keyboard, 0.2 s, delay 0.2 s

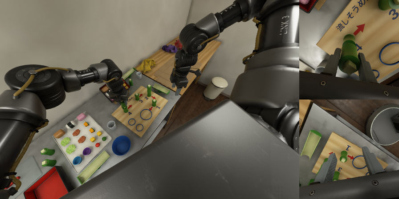R 154 459 391, 0 100 0, 16 0 -99, 54. L -185 582 373, 0 100 -1, 99 0 -10, 35. Base. Camera 712, 0 82 57, 100 0 0

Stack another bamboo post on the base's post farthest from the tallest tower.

L> f7 x11
